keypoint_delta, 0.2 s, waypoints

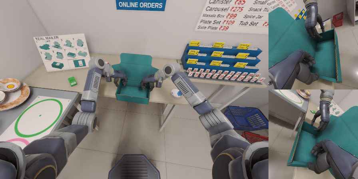R 89 528 446, 0 100 0, -87 0 49, 31, tips 15 24 124, 21 70 125, 4 70 125, -12 71 121, -27 73 109. L -94 526 484, 0 100 1, -90 0 -44, 32, tips 16 -23 124, 21 -70 125, 4 -70 125, -13 -71 122, -27 -73 109. Base. Head 0 50. Camera 1472, 0 77 64, 100 0 0

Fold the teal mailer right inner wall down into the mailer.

R500515500496500502503500498t500500500i500499500m500500500r500500500l500500500 L500519500505499500497500496t500499500i500500500m500500500l500500500 B500500500
